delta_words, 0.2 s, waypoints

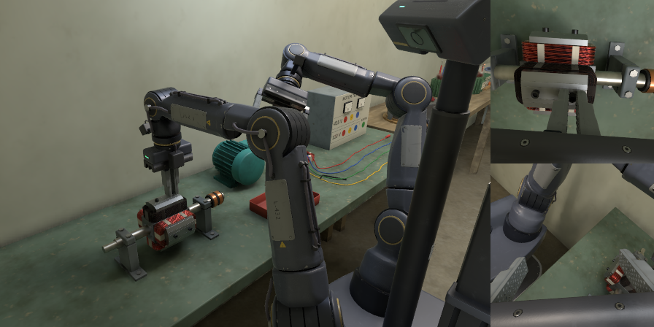R 77 269 820, -26 60 -76, -93 -37 2, 110. L -185 429 790, 0 100 0, 73 0 69, 9. Base. Camera 599, 0 41 91, 100 -1 0

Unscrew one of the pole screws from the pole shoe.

R near 1 tipaway 0 L right 0 tipaway 0 open 11 B500501500
